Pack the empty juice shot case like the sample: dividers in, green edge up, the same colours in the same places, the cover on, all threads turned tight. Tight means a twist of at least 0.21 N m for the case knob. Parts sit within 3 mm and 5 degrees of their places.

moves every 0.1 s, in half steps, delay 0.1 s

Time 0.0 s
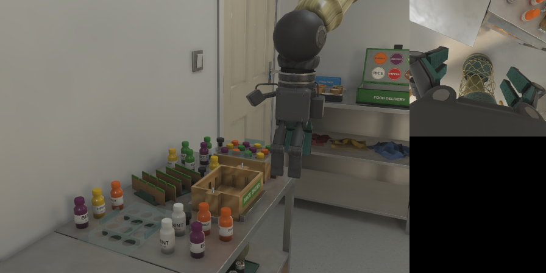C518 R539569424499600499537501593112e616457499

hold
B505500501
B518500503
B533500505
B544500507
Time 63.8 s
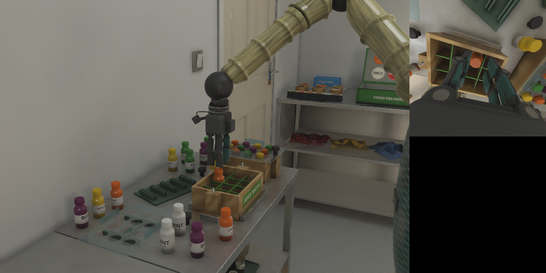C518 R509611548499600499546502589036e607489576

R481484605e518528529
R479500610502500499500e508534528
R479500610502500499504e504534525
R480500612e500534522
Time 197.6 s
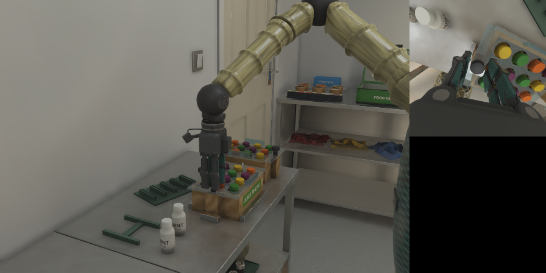C518 R504616512500600500527501596037e588500575

R500500500500392500500e503540528
R499498498498392501500
R501500497500394500500e502534521
R502500499500396500500
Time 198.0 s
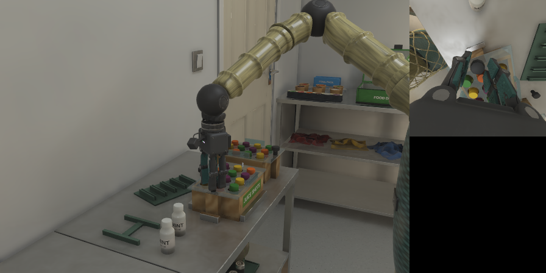C518 R504616512500600499440500580037e589511582

R500502500500398500500e503530519
R500500500500398500500
R499500498500398500500e501528515
R499498498500398500500
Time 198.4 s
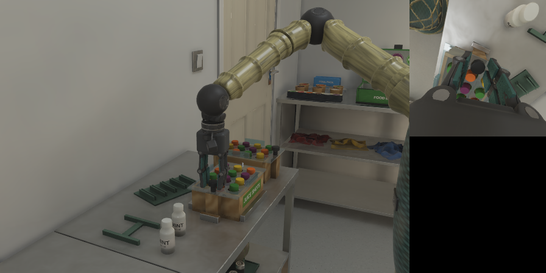C518 R504616512500600500401500515037e589517585

R500500500500398500500e503526514
R499500498498398501500
R501500497498398501500e502524512
R500500500501400502500
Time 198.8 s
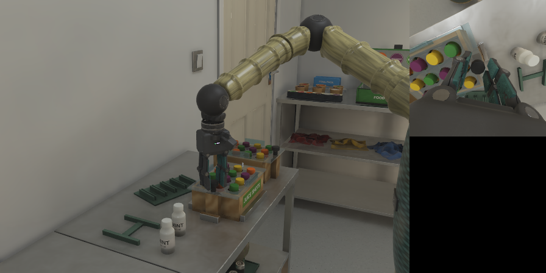C518 R504616512500600499413500450037e589521587

R500500500501396502500e500522509
R501500497500398500500
R502500499500398500500e502520508
R499498498500396500500e500524509
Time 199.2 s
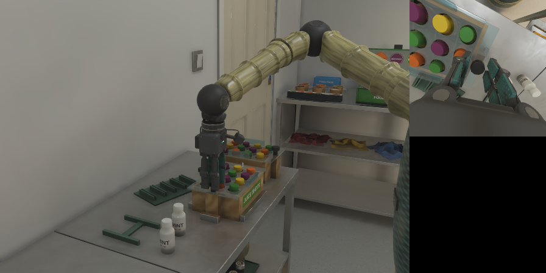C518 R504616512500600499472499404037e589525589

R500500500500400500500
R500500500500432500500
R500500500500474500500
hold
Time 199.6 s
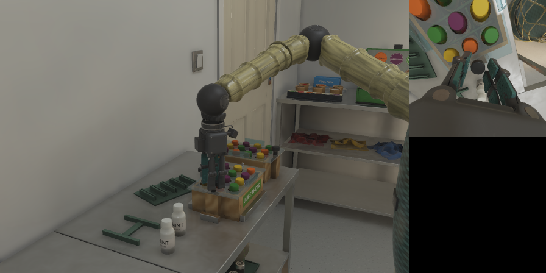C518 R504616512500600499540500408037e590528590

R499500498500500500484
hold
hold
hold
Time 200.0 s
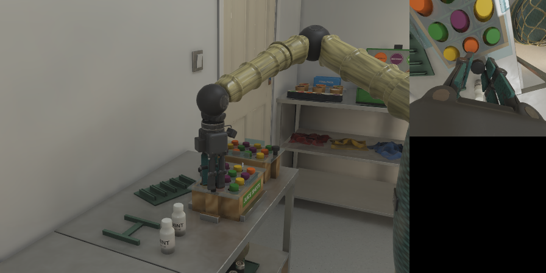C518 R504616512500600499540499408027e589528590

hold
R502500499500500500492
hold
hold
R502500499500544500500e499498498
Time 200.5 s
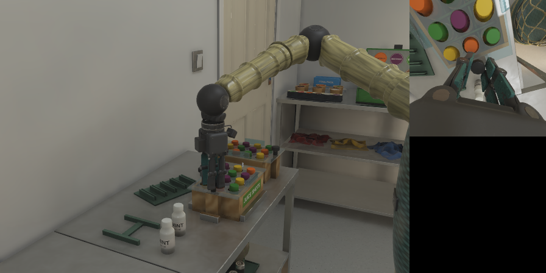C518 R504616512500600499540499408027e590528590

R502500499500586500500
R502500499500602500500e498484492
R502500499500602500500
R502500499499604498500e497482490
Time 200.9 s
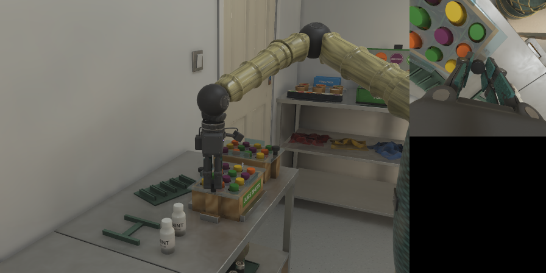C518 R504616512499600499473499404027e590525589

R501500497499606498500e498482492
R501500497500606500500
R501500497500608500500e499478489
R501500497499606498500
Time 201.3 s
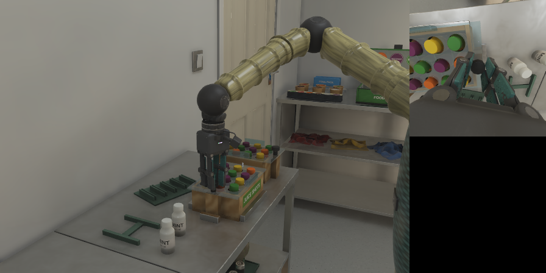C518 R504616512499600499418499443027e589521588

R501500497499606498500e498476488
R501500497500606500500e498476488
R501500497502606499500
R499500498501604497500e497472486
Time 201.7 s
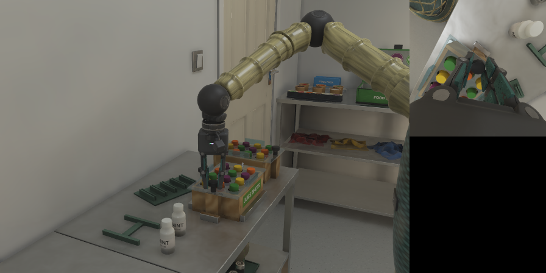C518 R504616512499600500404499529027e589515584

R499500498499606498500
R499500498499608498500e497476486
R499500498500606500500
R499500498500606500500e496470480
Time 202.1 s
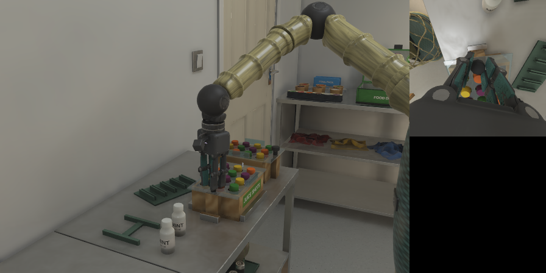C518 R504616512499600500445500584027e589510582

R500500500500606500500
R500500500500606500500e497466477
R500500500499606498500
R500500500499608498500e496462471
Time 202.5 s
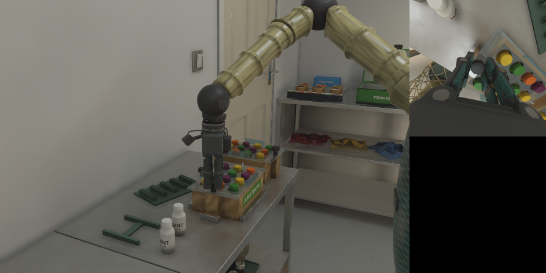C518 R504616511500600499530501595027e588501575

R500500500500608500500e497460468
R500500500502608499500e497458463
R500500500500460500500
hold
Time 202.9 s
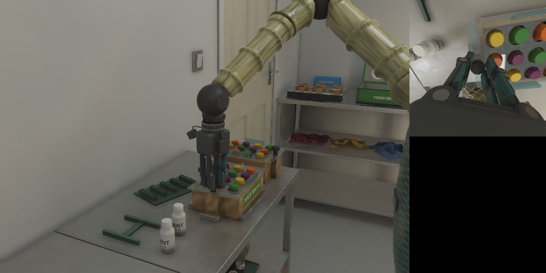C518 R504616511500600499580501561027e587495570

hold
hold
hold
R500500500500510500490
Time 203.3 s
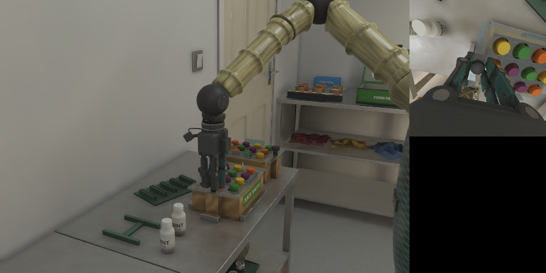C518 R504616511500600499552501586027e588498573

R500500500500522500500
R500500500500528500500e497492495
R500500500500530500500
R500500500500530500500
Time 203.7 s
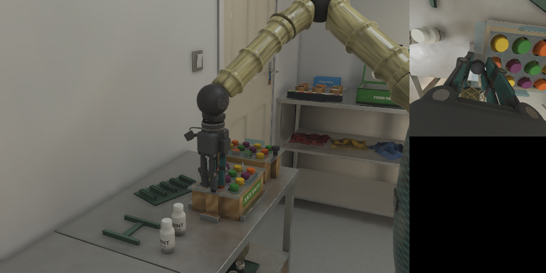C518 R504616511500600499566501575026e588496572

R500500500500528500500
R500500500500520500500
hold
hold
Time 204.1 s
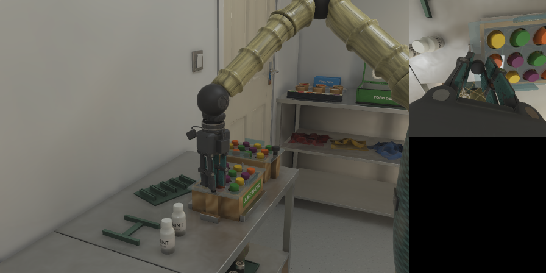C518 R504616511500600499575501566026e588494570

R500500500502502499515
Re498504501
hold
hold
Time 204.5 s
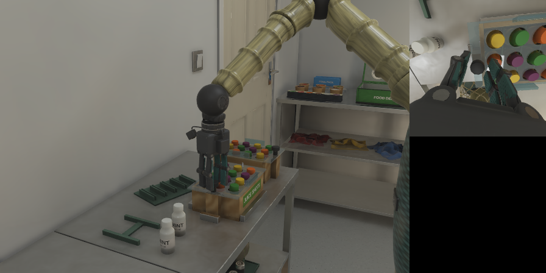C518 R504616512500600499576501566041e587495571

hold
hold
R499476498500498500500
R500454500500496500500
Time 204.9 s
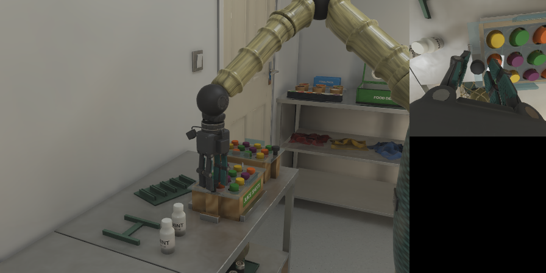C518 R504616512500600499576500566041e587495570

R500444509500484500500
R498446522500470500500e534506525
R494460539500462500500
R492476554500462500500
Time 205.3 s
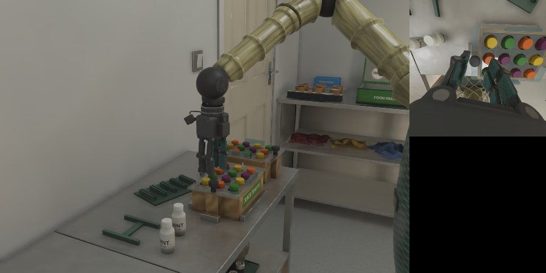C518 R504604515500600499564501577041e593493573

R492488558500462500500
R492496558500462500500e524534537
R491500561500462500500e523536535
R491502564500462500500e520532530
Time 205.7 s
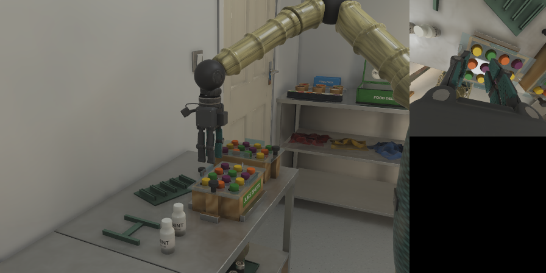C518 R502602529500600499536501593041e601501582

R492502563500462500500e521530527
R493502560503462501500e520528526
R493502560503462501500
R491502561501464502500
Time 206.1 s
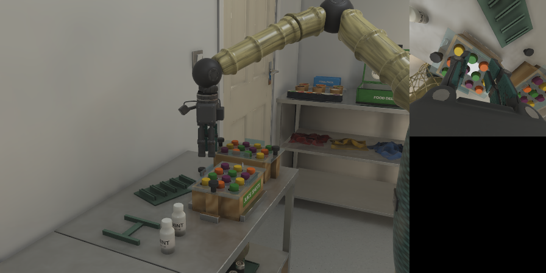C518 R500602543500600499508501600041e605507588

R491504561500462500500
R491504561500462500500
R490506559503462501500e513530520
R490508559503462501500
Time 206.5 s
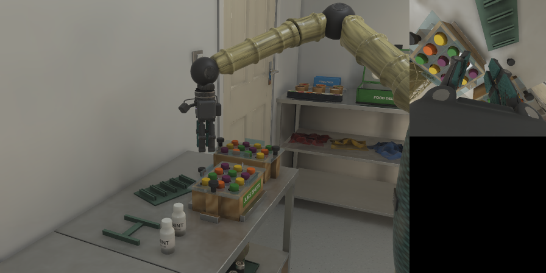C518 R499603555500600499483501599041e608511591

R491510561500462500500
R492512558500464500500
R492514558501464502500
R492514558501462502500e507528514
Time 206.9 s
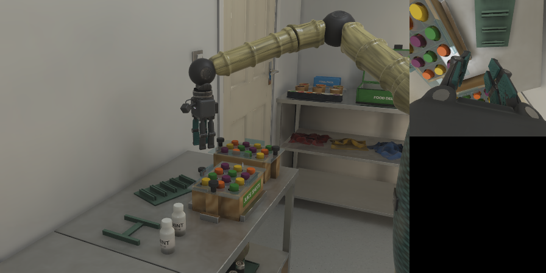C518 R497606570499600499453501588041e610518595

R493520556502462499500e503532514
R493524556503462501500e501526511
R491530552501462502500e500524509
R495536546501462502500e496528509
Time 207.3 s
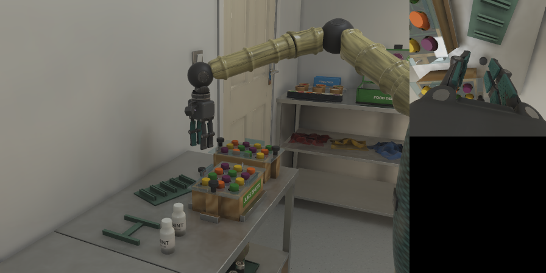C518 R495611583499600499429500571041e610525598

R495546534500464500500e495526507
R496554522500466500500e492528506
R497560508501480502500e489528506
R500562500e489528506
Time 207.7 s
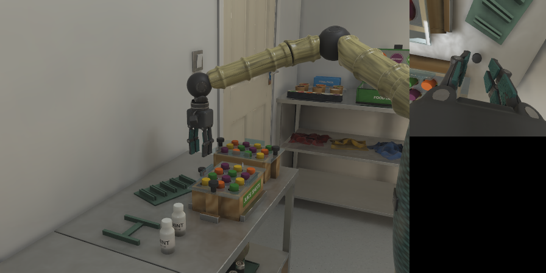C518 R494623588500600499415500553041e609531599

R502548499
R500528500500500500500
R499510498
hold
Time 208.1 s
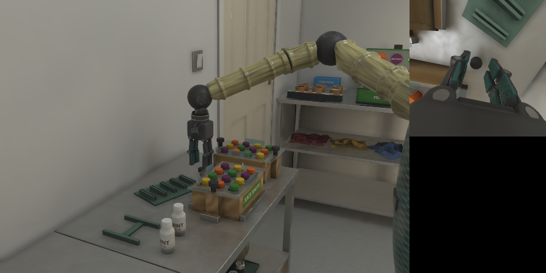C518 R494631589499600499415500553041e607534600

hold
hold
hold
R503514501
R505528502
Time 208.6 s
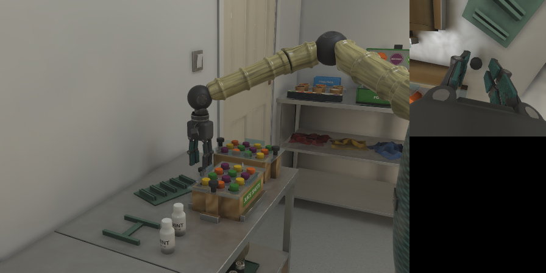C518 R494632589499600499415500553041e607534600

R504532500
R502524499
R499512498
R499502498
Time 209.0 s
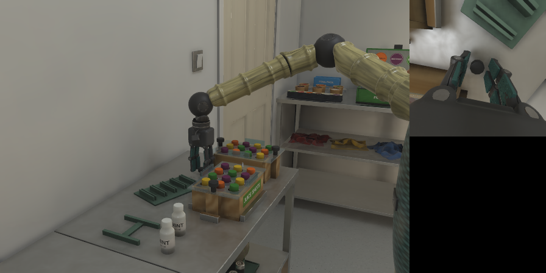C518 R495637589499600499415500553042e606536600

hold
R500498500500500500479
hold
hold
